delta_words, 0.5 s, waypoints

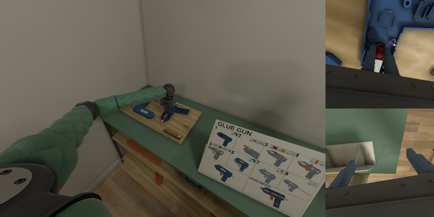R 722 312 273, 0 100 0, 94 0 -34, 110. L 38 645 704, 0 100 0, 88 0 -48, 17. Base. Head 20 40. Camera 1480, 0 65 76, 100 0 0

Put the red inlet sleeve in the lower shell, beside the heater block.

R right 0 L away 1 open 15
